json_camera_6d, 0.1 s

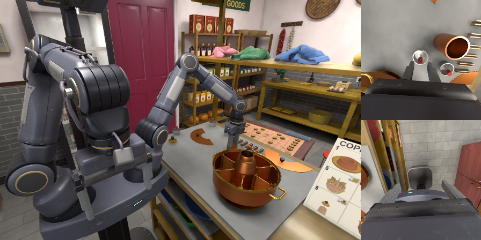R -121 156 361, 1 92 40, -79 25 -56, 110. L 284 127 948, 0 92 39, 82 -23 53, 34. Base. Camera 1458, -1 -92 -40
{"right": {"position": [-0.121, 0.156, 0.361], "rotation": [0.608, 0.311, -0.731, -0.794, 0.245, -0.556], "gripper": 0.110}, "left": {"position": [0.284, 0.127, 0.948], "rotation": [-0.579, -0.320, 0.750, 0.815, -0.228, 0.532], "gripper": 0.034}, "base": [0.000, 0.000, 0.000]}

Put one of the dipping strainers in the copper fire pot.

{"right": {"position": [-0.122, 0.156, 0.361], "rotation": [0.608, 0.310, -0.731, -0.794, 0.246, -0.556], "gripper": 0.110}, "left": {"position": [0.284, 0.138, 0.953], "rotation": [-0.579, -0.321, 0.750, 0.815, -0.233, 0.530], "gripper": 0.034}, "base": [0.000, 0.000, 0.000]}
